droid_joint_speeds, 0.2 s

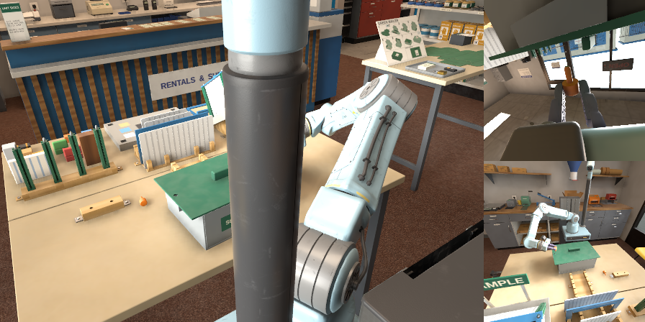R joints 68 64 42 77 6 98 28, 552 -266 181, 31 93 -20, -95 32 1, 20. Torso joints 512. Base. Camera -238 309 661, 74 -45 -50, -53 -85 -3

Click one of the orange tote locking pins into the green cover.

[0.03, 0.13, -0.02, -0.04, 0.03, -0.01, -0.08, 1.00, 0.007, 0.000, 0.000, 0.00]
